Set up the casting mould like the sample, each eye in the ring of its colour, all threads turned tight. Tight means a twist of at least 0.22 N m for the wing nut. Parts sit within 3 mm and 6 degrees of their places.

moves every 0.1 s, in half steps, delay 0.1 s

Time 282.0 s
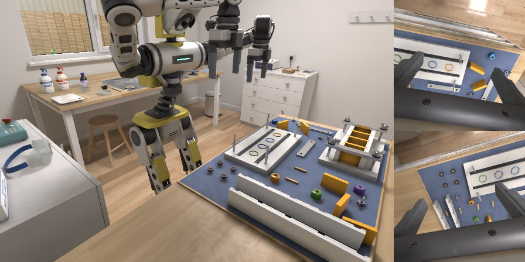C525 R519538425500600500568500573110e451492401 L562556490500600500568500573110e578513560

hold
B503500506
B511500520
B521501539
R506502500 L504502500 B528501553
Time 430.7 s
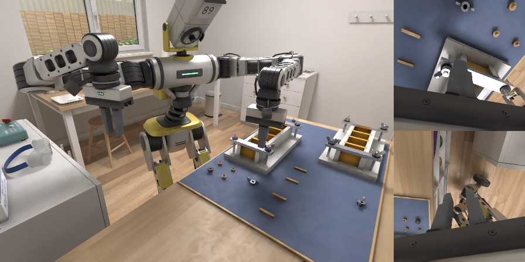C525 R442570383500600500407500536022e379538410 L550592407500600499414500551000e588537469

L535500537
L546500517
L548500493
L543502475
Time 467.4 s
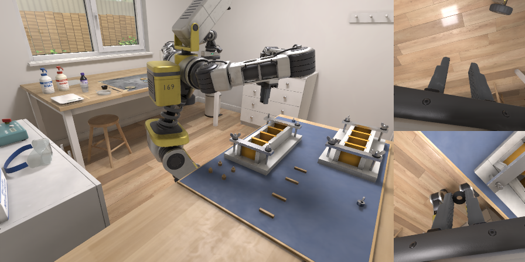C525 R577585501500600500528500404020e578529429 L519570611500600500407500463032e453539627

R503504468500532500500
R505506446500554500500
R505506434500570500500
R503508432498570500500
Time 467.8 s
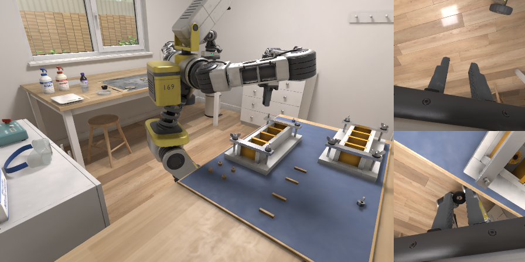C525 R578586493500600500499500400020e575530422 L518570611500600500407500463032e453539627

R503508440498560502500
R503516462500540500500
R502522482498520500500
R500518494498506500500
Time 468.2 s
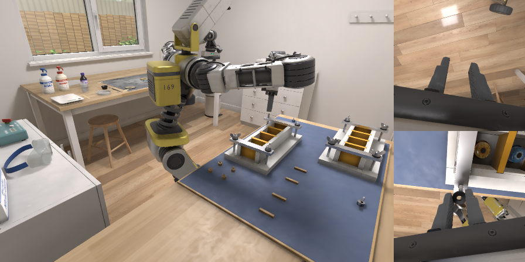C525 R578589482500600500462500407020e570533411 L518570611500600500407500463032e453539627

hold
hold
hold
R502504500
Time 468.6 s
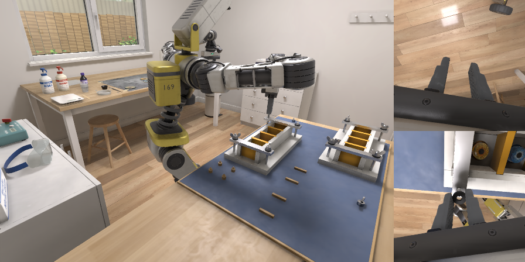C525 R578590482500600499461500408020e570534410 L518570611500600500407500463032e453539627

R502508500
R500514500
R500518500
R500524498
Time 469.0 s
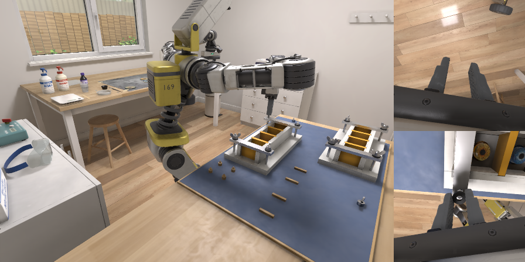C525 R578593482500600499461500408020e570535411 L518570611500600500407500463032e453539627

R500526500e500500498
R500518500e500498500
hold
hold
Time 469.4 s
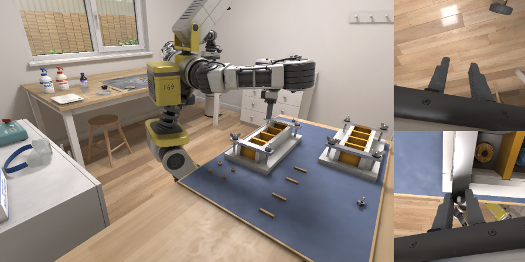C525 R579596482500600500461500408020e570535411 L518570611500600500407500463032e453539627

R500500500500500500512
hold
hold
hold
R500482500
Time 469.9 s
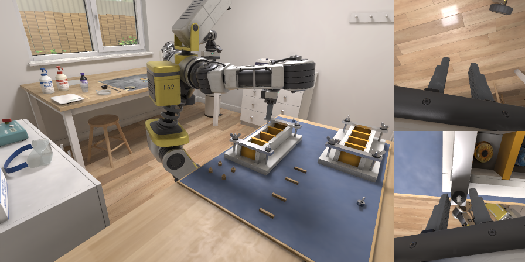C525 R579596482500600500461500408032e570535411 L518570611500600500407500463032e453539627

R502464502
R516454512
R536460525
R557482543500498500500
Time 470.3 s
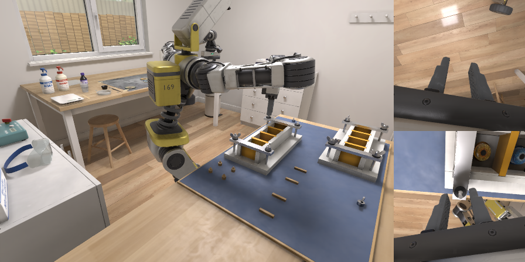C525 R581589483500600500461500408032e571532413 L518570611500600500407500463032e453539627

R573506553500496500518
R581526560502494500500
R581536558
R581542558500496500500e529512573
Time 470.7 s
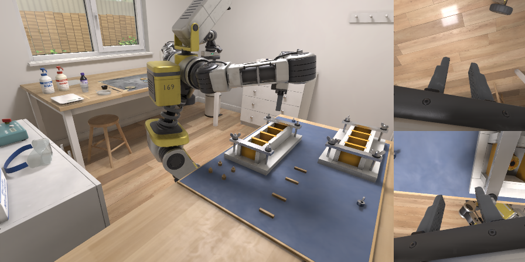C525 R594590493500600500463500407050e576532423 L518570611500600500407500463032e453539627

R581544558500496498500
R581542558500496498500
R579542556500496498500
R573538553500496498500
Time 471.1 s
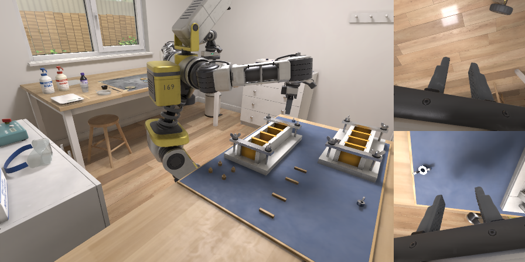C525 R610599506499600500466499406050e582536440 L518570611500600500407500463032e453539627

R563536545500496498500
R541534529
R520532512
R506520502
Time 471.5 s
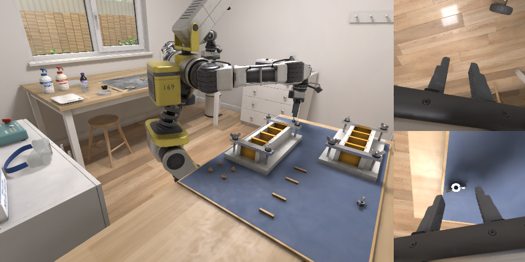C525 R623606515499600499468499405050e583542456 L518570611500600500407500463032e453539627

R502508500
hold
hold
R500510500
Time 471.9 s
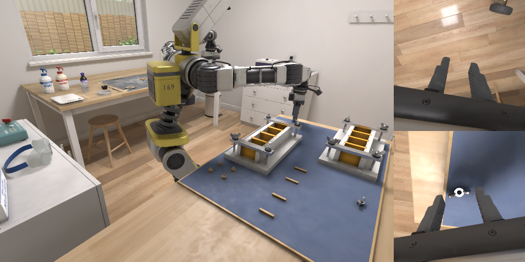C525 R624609515500600500468500405050e583543457 L518570611500600500407500463032e453539627

R500518502
R500522500
R500520500502498500500
R500514500
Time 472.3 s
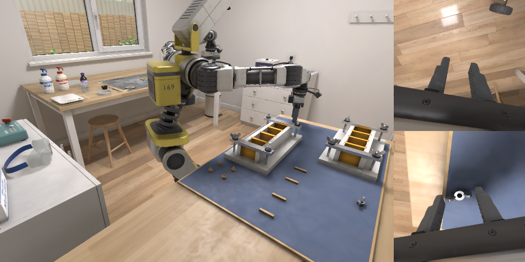C525 R624612516500600500468500405050e583545457 L518570611500600500407500463032e453539627

R500506500500500500500
hold
R500498500500500500460
R500498500500500500460
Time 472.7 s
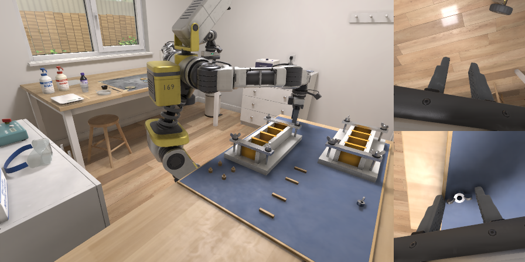C525 R624614516500600500469500405048e583546457 L518570611500600500407500463032e453539627

R500500500500500500460
R500500500500500500490
R500500500500500500490
R500500500500500500490
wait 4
R496484498500498500500
R490466494500492500500
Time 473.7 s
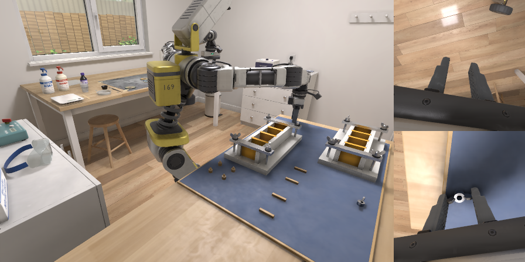C525 R624613516500600500469500405038e583545457 L518570611500600500407500463032e453539627

R476458482500476500500
R457462469500458500500
R437460453500442500500
R425456445500430502500
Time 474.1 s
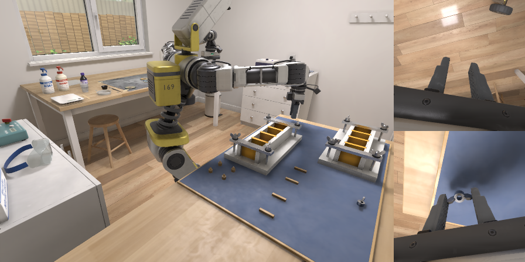C525 R617605511501600500491500400038e583540445 L519570611500600500407500463032e453539627

R417454440500424502500e480470412
R415454440498422502500
R415452438498422502500
R415454438500422502500
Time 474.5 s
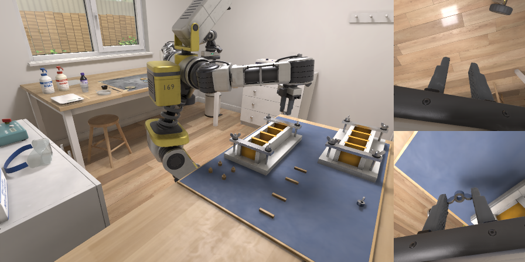C525 R602596500501600500538500407038e580535431 L518570611500600500407500463032e453539627

R419456440500424502500
R425460445498428502500
R437474455498442502500
R451490467500456502500
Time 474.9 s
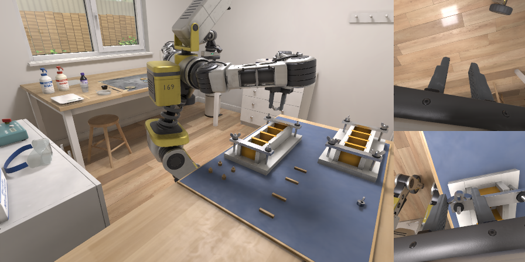C525 R586587487501600500581500441038e573534416 L518570611500600500407500463032e453539627

R472508479500472502500
R488518492500488500500
R496516498500496500500
hold
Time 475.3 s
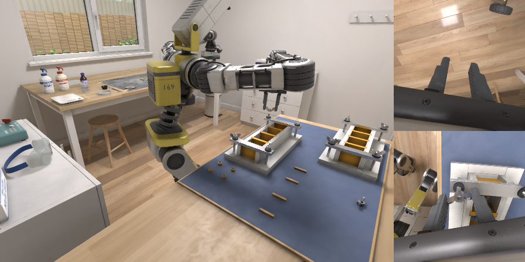C525 R579588482500600500592500460038e570535410 L518570611500600500407500463032e453539627

hold
hold
R500504500
R500508500
R500512500
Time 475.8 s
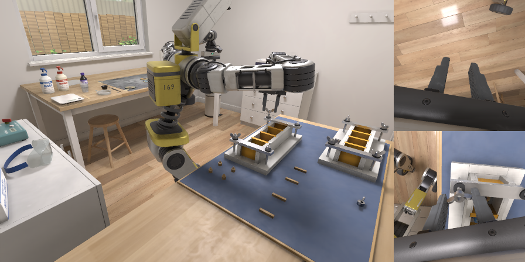C525 R578589482500600500592500461038e570536410 L518570611500600500407500463032e453539627

R500514500
R500516500e500500500
R500516500e500498500
R500510500
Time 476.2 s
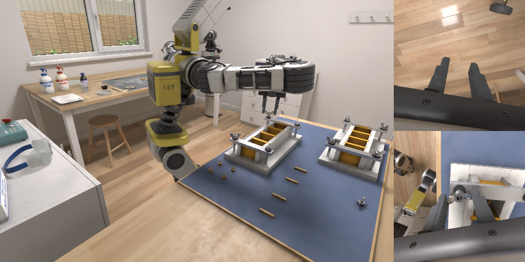C525 R578592482500600500592500461038e570536410 L518570611500600500407500463032e453539627

R500504500
hold
hold
R500502500500530500500
R500502500500562500500
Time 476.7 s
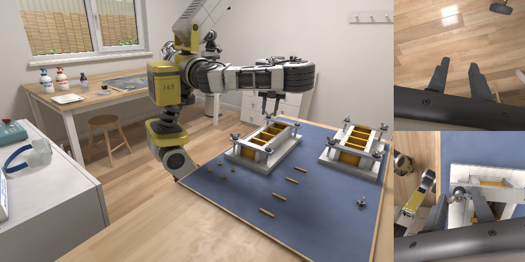C525 R578593482500600500592500461038e570536410 L518570611500600500407500463032e452539627

R500502500500586500500
R500502500500598500500
R500502500500602500500e498492498
R500502500500604500500
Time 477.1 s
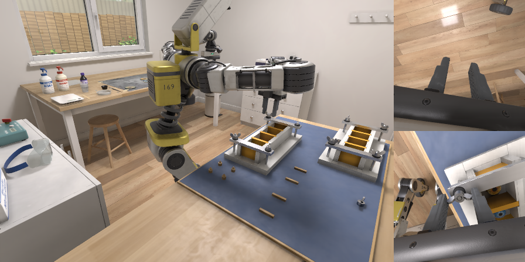C525 R578593482500600500557500418038e570536410 L518570611500600500407500463032e452539627

R500502500500604500500
R500502500502602500500
R500502500500596500500
R500502500500584500510e500496500
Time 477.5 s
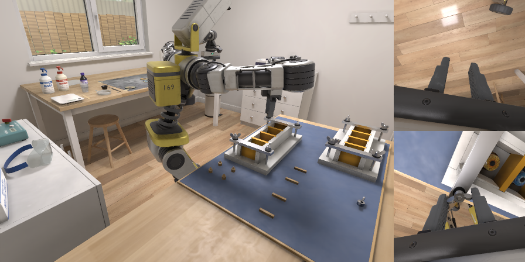C525 R578593482501600500487500401038e570535410 L518570611500600500407500463032e453539627

R500502500502552500509
R500502500
R500500500500504500500
R498500500
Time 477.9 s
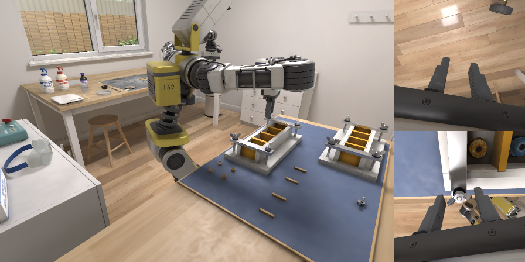C525 R578593482501600501449501414047e569535410 L518570611500600500407500463032e453539627

R484494510
R472490519
R477490526
R491494526500500502460
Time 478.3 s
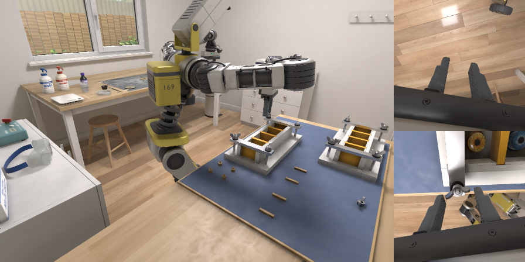C525 R575592484501600500449501414047e571534413 L518570611500600500407500463032e453539627

R500498518500500502460
R500500508500500500460
R500500502500500500483
hold
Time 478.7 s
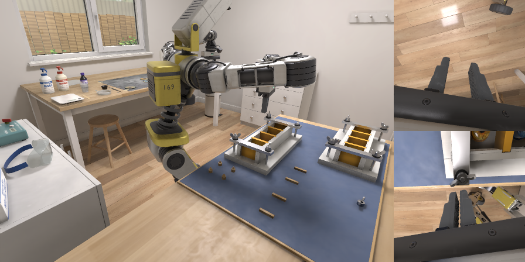C525 R574591487500600500449500414005e573533415 L518570611500600500407500463032e453539627

hold
hold
hold
R520500502
R540500505
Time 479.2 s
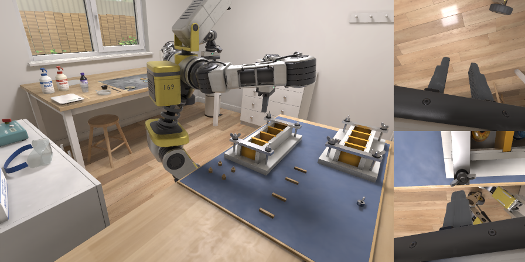C525 R574591487500600500449500414000e573533415 L518570611500600500407500463032e453539627

R548500495
R544500479
R531500463
R513502454e475502459
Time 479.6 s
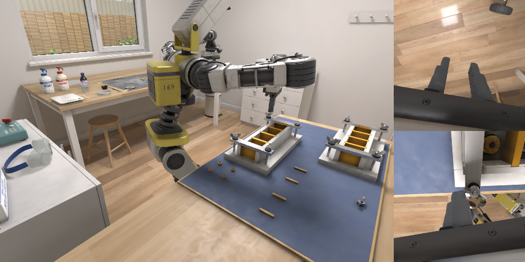C525 R583591486500600500449500414000e572534415 L518570611500600500407500463032e453539627

R491502452
R477500458
R463500471
R454500491
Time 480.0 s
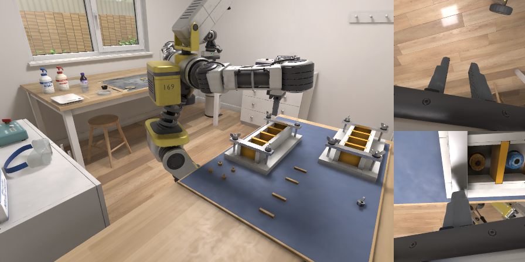C525 R582592477500600500449500414000e567535406 L518570611500600500407500463032e452539627

R452500511
R457500525
R473500539
R493500548
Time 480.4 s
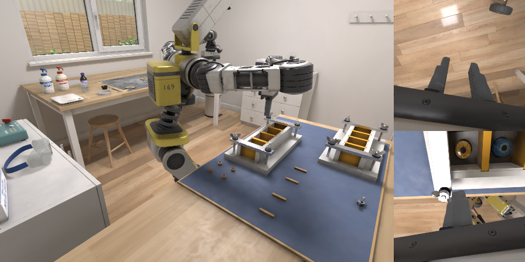C525 R573592478500600500449500414000e567535406 L518570611500600500407500463032e453539627

R513500550
R527500543
R542500525
R550502503e502496504
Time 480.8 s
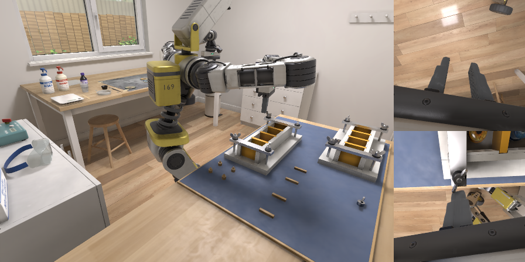C525 R575592487500600500449500414000e573533415 L518570611500600500407500463032e453539627

R548502483
R539500469
R521500456
R499500452
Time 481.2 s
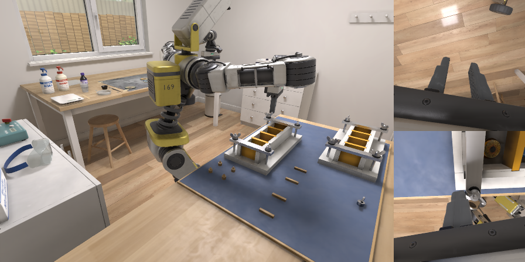C525 R584592485500600500449500414000e572534414 L518570611500600500407500463032e453539627

R481500456
R469502461
R456502481
R452500503
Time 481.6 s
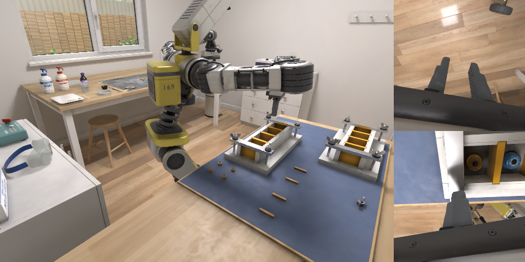C525 R581592476500600500449500414000e566536405 L519570611500600500407500463032e453539627

R456500523
R463500535
R481500544
R505500548
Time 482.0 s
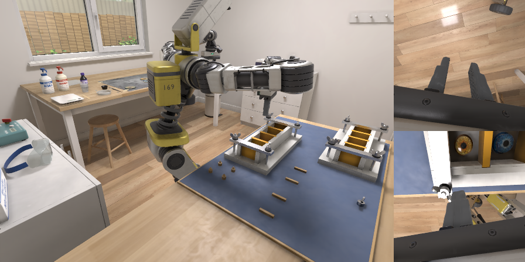C525 R572592479500600500449500414000e568535407 L518570611500600500407500463032e453539627

R525500545e525484543
R537500535
R546500513
R546502491
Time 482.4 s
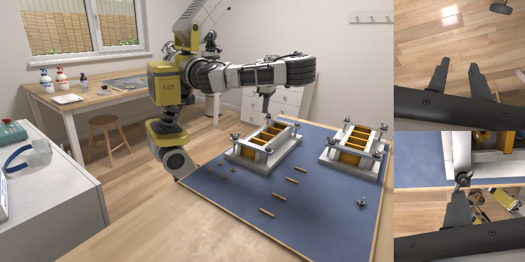C525 R577592488500600500449500414000e573533417 L518570611500600500407500463032e453539627

R541500471
R533500461
R511500454
R489502454
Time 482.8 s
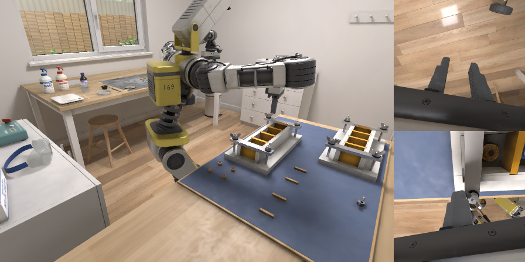C525 R584592484500600500449500414000e571534413 L518570611500600500407500463032e453539627

R471502459
R461502471
R454500493
R454500513
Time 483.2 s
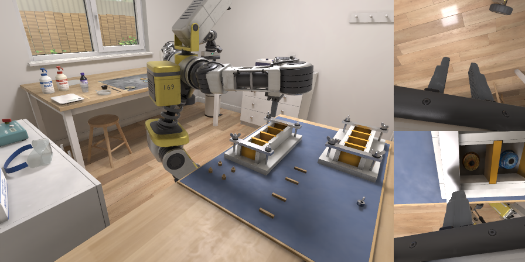C525 R580593475500600500449500414000e566536405 L519570611500600500407500463032e453539627

R461500531
R473500541
R495500548
R515500546e527484545
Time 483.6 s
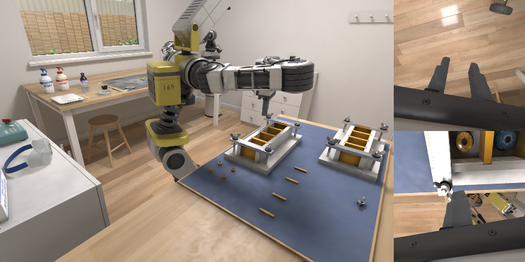C525 R572593482500600500449500414000e570535411 L518570611500600500407500463032e453539627

R533500539
R544500525
R548500501
R546500481
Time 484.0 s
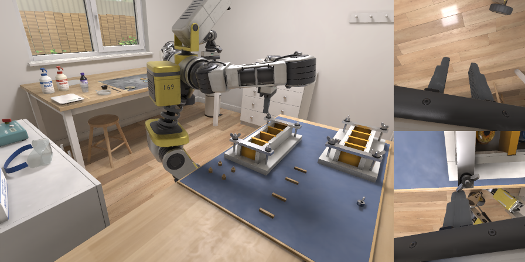C525 R577593488500600500449500414000e573533416 L518570611500600500407500463032e453539627

R537500465
R521502454
R497502452
R479500456
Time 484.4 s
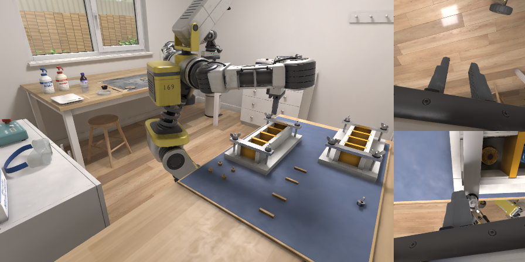C525 R585593481500600500449500414000e569536409 L518570611500600500407500463032e453539627

R465500467
R458498481
R468488491
R488476500500500500540
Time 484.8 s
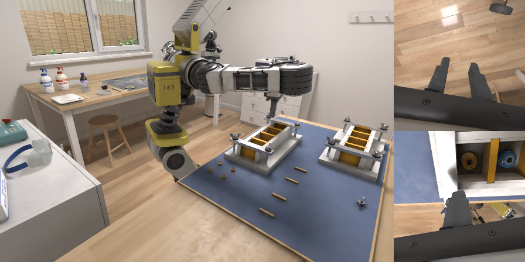C525 R578592475500600500449500414000e565537404 L519570611500600500407500463032e453539627

R503482526500500500540
R509492548500500500540e531478543
R507500540500498500522
hold
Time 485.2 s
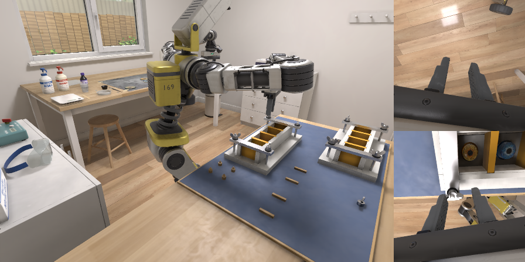C525 R578589481500600500449500414050e569533410 L519570611500600500407500463032e453539627

hold
hold
hold
hold
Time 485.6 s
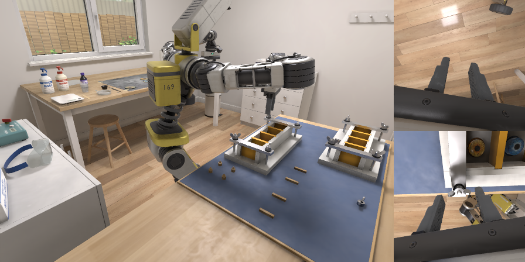C525 R578589482500600500450501414050e569533410 L518570611500600500407500463032e453539627

R502488494500496502500
R504476484500490502500
R511480462500474500500
R515492436500458498500
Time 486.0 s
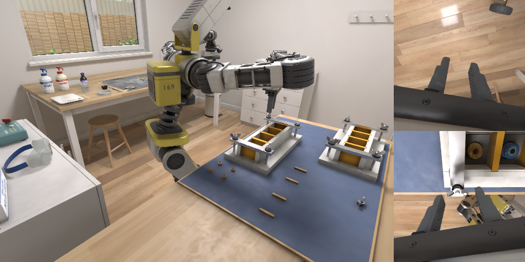C525 R579586480500600501454500411050e568533409 L518570611500600500407500463032e453539627

R522502412500442500500
R526508398498432500500
R530516389498424500500
R532522385500420500500
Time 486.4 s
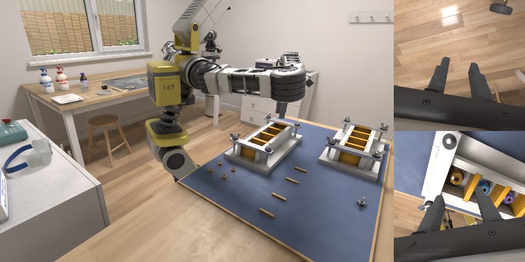C525 R584587461500600500496500400050e558538396 L518570611500600500407500463032e452539627

R532524381500418500500
R530524381500416498500
R530524381500416498500
R532524381498416500500
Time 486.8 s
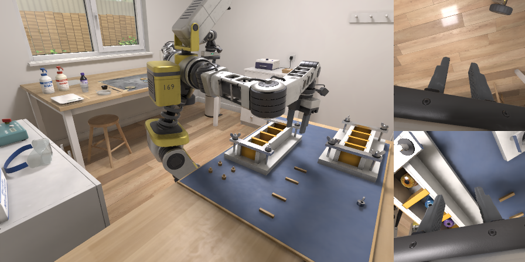C525 R591592435500600501553501415050e542546385 L518570611500600500407500463032e452539627

R532524381498416500500e460516487
R532522381500416498500e468516491
R532522381500416498500e478512494
R532524383498416498500e490506498
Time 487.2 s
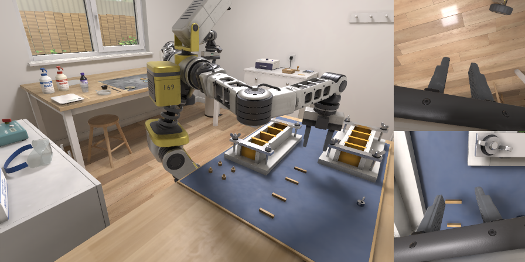C525 R599598407500600501594500467050e532550381 L518570611500600500407500463032e453539627

R532524383498416500500
R532522383500418500500
R532522385500418498500
R532522391498422498500
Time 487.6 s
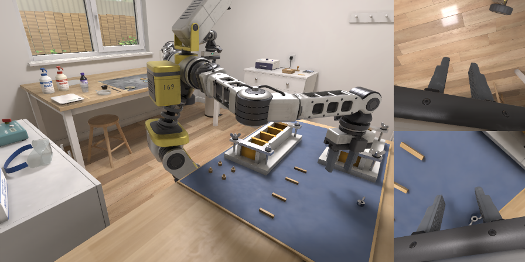C525 R606603382500600501597500526050e534549382 L518570611500600500407500463032e452539627

R528518409498434498500
R523516432498450498500
R515520460498470500500
R508524482498486500500
